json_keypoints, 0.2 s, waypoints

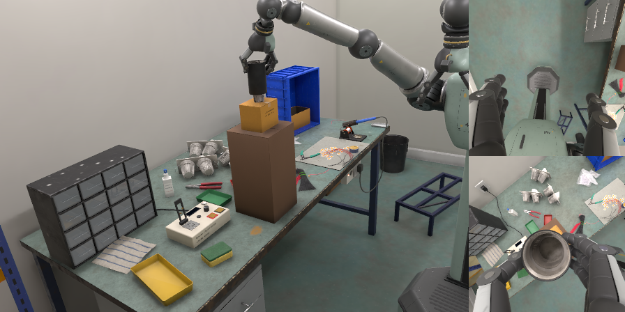R 542 -661 579, -15 -45 -88, -89 44 -7, 60, tips 0 -38 145, 23 32 146, 0 39 147, -23 35 147. L 485 -29 516, 0 0 -100, 0 -100 0, 126, tips 0 76 145, 23 -74 147, 0 -74 147, -23 -74 147. Camera 1613 308 870, -63 -67 -40, -69 71 -10
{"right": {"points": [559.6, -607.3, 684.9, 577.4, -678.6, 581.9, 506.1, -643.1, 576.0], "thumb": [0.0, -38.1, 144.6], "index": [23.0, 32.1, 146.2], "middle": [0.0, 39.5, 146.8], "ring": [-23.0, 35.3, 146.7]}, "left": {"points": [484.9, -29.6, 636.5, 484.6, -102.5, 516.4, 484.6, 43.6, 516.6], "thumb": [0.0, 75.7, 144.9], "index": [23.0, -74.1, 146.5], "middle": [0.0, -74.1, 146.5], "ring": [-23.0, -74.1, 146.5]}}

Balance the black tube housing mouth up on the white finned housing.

{"right": {"points": [559.6, -606.2, 684.1, 584.0, -681.8, 582.5, 499.5, -639.8, 575.0], "thumb": [0.0, -47.3, 144.5], "index": [23.0, 42.7, 146.3], "middle": [0.0, 48.0, 146.9], "ring": [-23.0, 44.8, 146.7]}, "left": {"points": [484.6, -29.3, 636.5, 484.5, -102.3, 516.5, 484.5, 43.8, 516.6]}}
